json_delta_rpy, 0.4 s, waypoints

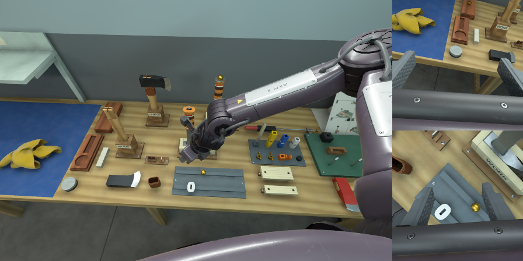R 472 -68 173, 34 23 -91, 55 -83 0, 63. L 265 542 304, 88 -24 -42, -22 -97 10, 110. Base. Head -13 52. Camera 127 -14 759, 60 -14 -79, -22 -97 0

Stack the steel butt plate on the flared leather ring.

{"right": {"position": {"x": -45.1, "y": 7.8, "z": -67.9}, "rotation": {"roll": 0.1, "pitch": 0.1, "yaw": 25.3}}, "left": {"position": {"x": -0.3, "y": -0.5, "z": 0.4}, "rotation": {"roll": 0.1, "pitch": -0.1, "yaw": 0.0}}, "base": {"forward": -0.2, "left": 0.0, "turn_left": 0.0}}
